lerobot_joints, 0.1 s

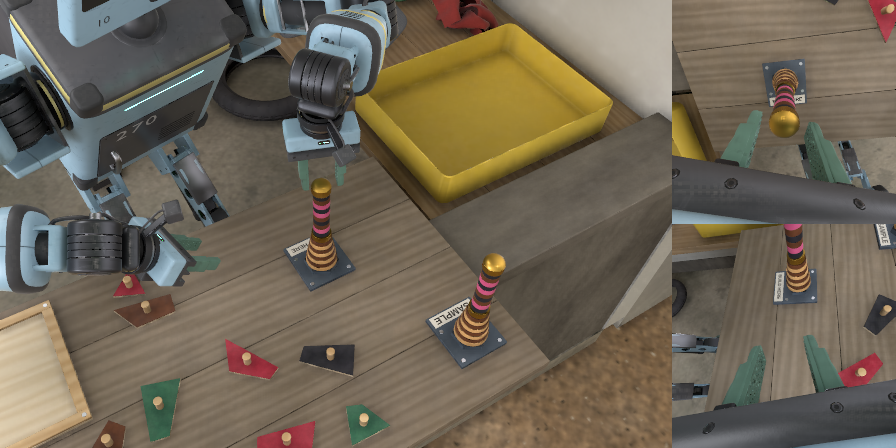R joints 143 56 -105 108 -45 57 -50, 487 -148 187, 0 70 -71, 100 0 0, 41. L joints 140 16 -84 77 106 -105 -148, 537 67 249, 0 1 -100, -52 -85 -1, 46. Torso joints 356. Base. Camera 1081 -413 1033, -46 43 -78, 67 74 1
{"right_j1.pos": 143.0, "right_j2.pos": 56.3, "right_j3.pos": -105.3, "right_j4.pos": 108.4, "right_j5.pos": -44.7, "right_j6.pos": 56.8, "right_j7.pos": -50.0, "right_grip.pos": 38, "left_j1.pos": 140.2, "left_j2.pos": 16.2, "left_j3.pos": -84.4, "left_j4.pos": 77.2, "left_j5.pos": 106.0, "left_j6.pos": -105.2, "left_j7.pos": -147.6, "left_grip.pos": 42, "t1.pos": 356.2, "forward.pos": 0.0, "left.pos": 0.0, "turn_left.pos": 0.0}

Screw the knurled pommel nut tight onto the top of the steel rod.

{"right_j1.pos": 143.0, "right_j2.pos": 56.3, "right_j3.pos": -105.3, "right_j4.pos": 108.4, "right_j5.pos": -44.7, "right_j6.pos": 56.8, "right_j7.pos": -49.9, "right_grip.pos": 38, "left_j1.pos": 142.7, "left_j2.pos": 15.7, "left_j3.pos": -83.5, "left_j4.pos": 74.4, "left_j5.pos": 107.4, "left_j6.pos": -107.8, "left_j7.pos": -149.0, "left_grip.pos": 42, "t1.pos": 356.2, "forward.pos": -0.1, "left.pos": 0.0, "turn_left.pos": 0.0}
